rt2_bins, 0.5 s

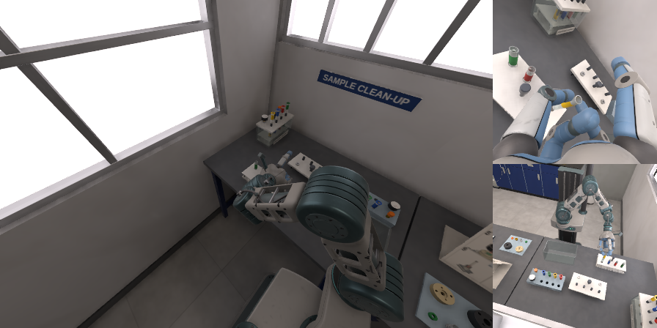R 436 401 153, 82 11 -56, 13 -99 1, 10, tips 0 -15 158, 94 0 158, 0 15 158, 24 0 98. Base. Camera -2 215 733, 49 44 -76, 67 -74 0

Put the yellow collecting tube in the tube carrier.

0 127 128 117 128 128 128 255 128 128 128 128 128 128 128 128 128 128 128 128 128 128 128
